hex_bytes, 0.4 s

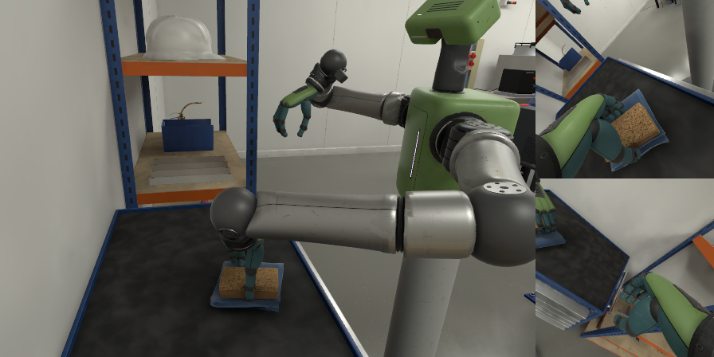R 78 230 987, -5 100 0, -97 -5 -24, 31, tips 15 24 124, 21 70 125, 4 70 125, -13 71 122, -28 73 109. L -18 420 563, 0 100 2, -5 2 -100, 70, tips 15 -4 124, 21 -89 125, 4 -89 125, -13 -89 122, -27 -88 110. Camera 464, 1 35 93, 100 -3 0

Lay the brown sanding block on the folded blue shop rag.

800800800800800800AE78008008008008008008008008008008008008008008008237EA69A8008008003278058298008017D28007FF7D48007FF7D28007F77C37EC
